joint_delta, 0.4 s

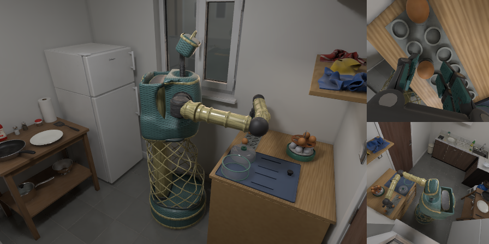R joints 88 23 88 109 88 88 67, 629 91 86, 0 1 -100, 33 -94 -1, 48. Torso joints 663. Base. Camera 319 -1563 956, -15 87 -47, 99 17 0

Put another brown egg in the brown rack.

R478499484497473483500500 T498 B500500500
